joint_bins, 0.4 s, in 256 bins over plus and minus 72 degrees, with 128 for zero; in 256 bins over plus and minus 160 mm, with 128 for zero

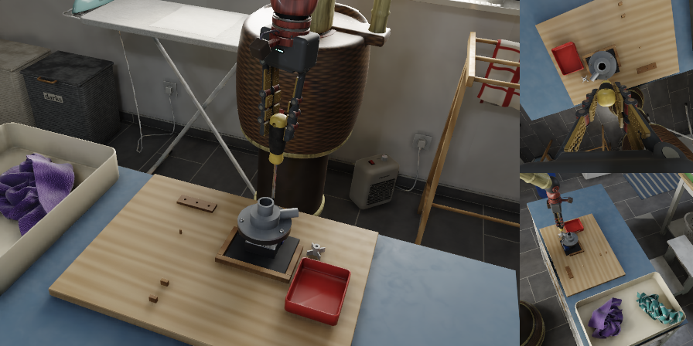R joints -18 13 25 100 -3 39 -149, 555 164 293, 6 -1 -100, -18 -98 0, 31. Torso joints 413. Camera 1292 458 759, -74 -33 -59, -44 90 4

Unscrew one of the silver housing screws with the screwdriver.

127 131 128 123 125 135 218 0 128
